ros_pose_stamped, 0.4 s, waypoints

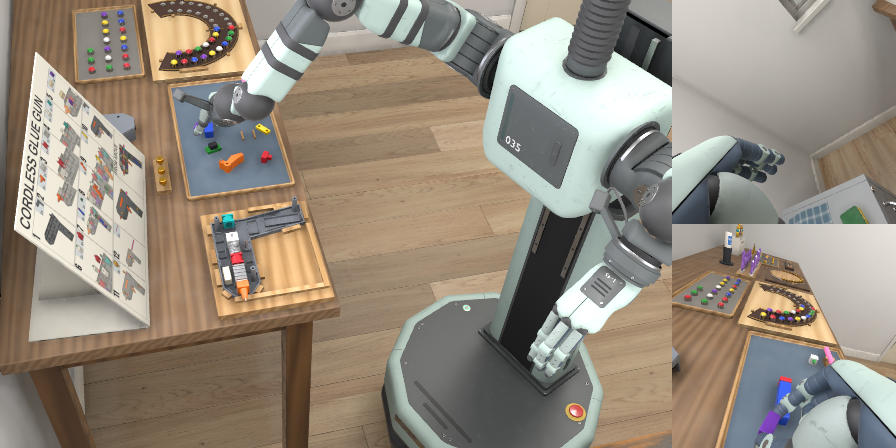R 458 -530 71, 37 -36 -85, -73 -68 -3, 8, tips 12 25 104, 13 53 105, 5 37 53, -9 36 47. L 419 309 305, 0 0 -100, -100 0 0, 81, tips 13 10 103, 18 -89 104, 3 -89 105, -11 -90 102. Base. Camera 1007 569 1096, -44 -53 -73, -80 60 4
right_pose: {position: {x: 0.4580, y: -0.5299, z: 0.0715}, orientation: {x: 0.880, y: -0.390, z: 0.253, w: 0.095}}
right_gripper: {position: 0.0078}
right_thumb: {thumb_x: 0.0123, thumb_y: 0.0250, thumb_z: 0.1038}
right_index: {index_x: 0.0127, index_y: 0.0534, index_z: 0.1051}
right_middle: {middle_x: 0.0054, middle_y: 0.0375, middle_z: 0.0531}
right_ring: {ring_x: -0.0089, ring_y: 0.0357, ring_z: 0.0471}
left_pose: {position: {x: 0.4190, y: 0.3089, z: 0.3052}, orientation: {x: 0.706, y: -0.708, z: -0.001, w: 0.001}}
left_gripper: {position: 0.0806}
left_thumb: {thumb_x: 0.0126, thumb_y: 0.0103, thumb_z: 0.1033}
left_index: {index_x: 0.0177, index_y: -0.0890, index_z: 0.1043}
left_middle: {middle_x: 0.0034, middle_y: -0.0895, middle_z: 0.1053}
left_ring: {ring_x: -0.0106, ring_y: -0.0901, ring_z: 0.1021}
base: {forward: 0.0000, left: 0.0000, turn_left: 0.000}

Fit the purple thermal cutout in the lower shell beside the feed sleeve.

right_pose: {position: {x: 0.5017, y: -0.3683, z: 0.0712}, orientation: {x: 0.918, y: -0.293, z: 0.259, w: 0.067}}
right_gripper: {position: 0.0000}
right_thumb: {thumb_x: 0.0127, thumb_y: 0.0318, thumb_z: 0.1020}
right_index: {index_x: 0.0137, index_y: 0.0465, index_z: 0.1031}
right_middle: {middle_x: 0.0054, middle_y: 0.0375, middle_z: 0.0530}
right_ring: {ring_x: -0.0089, ring_y: 0.0357, ring_z: 0.0470}
left_pose: {position: {x: 0.4187, y: 0.3093, z: 0.3052}, orientation: {x: 0.706, y: -0.708, z: -0.001, w: 0.001}}
base: {forward: 0.0000, left: 0.0001, turn_left: 0.000}
